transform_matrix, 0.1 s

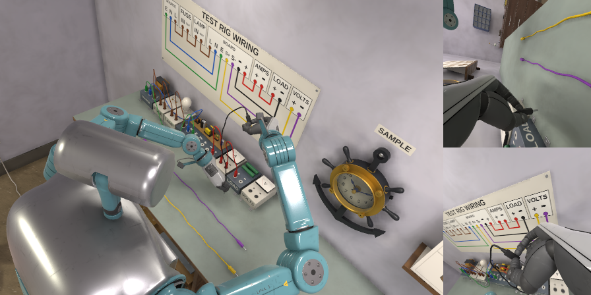R 547 63 434, -7 87 -49, 99 0 -14, 1, tips 18 35 105, 19 57 108, 7 44 64. L 559 102 57, 52 -20 -83, 19 97 -12, 0, tips 15 -36 124, 16 -57 125, 6 -44 66. Base. Camera -79 -393 1136, 52 44 -73, 75 -65 13
right matrix: 0.119 0.991 -0.067 0.547 0.497 -0.001 0.868 0.063 0.860 -0.136 -0.492 0.434; gripper: 0.001; thumb: 0.018 0.035 0.105; index: 0.019 0.057 0.108; middle: 0.007 0.044 0.064
left matrix: -0.831 0.193 0.522 0.559 0.099 0.974 -0.202 0.102 -0.547 -0.117 -0.829 0.057; gripper: 0.000; thumb: 0.015 -0.036 0.124; index: 0.016 -0.057 0.125; middle: 0.006 -0.044 0.066
base: 0.000 0.000 0.000

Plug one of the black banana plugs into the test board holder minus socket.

right matrix: 0.121 0.992 -0.048 0.544 0.498 -0.019 0.867 0.049 0.859 -0.129 -0.496 0.400; gripper: 0.000; thumb: 0.017 0.037 0.104; index: 0.019 0.053 0.105
left matrix: -0.834 0.159 0.529 0.561 0.080 0.983 -0.168 0.127 -0.546 -0.097 -0.832 0.077; thumb: 0.016 -0.050 0.119; index: 0.018 -0.044 0.121; middle: 0.006 -0.044 0.064
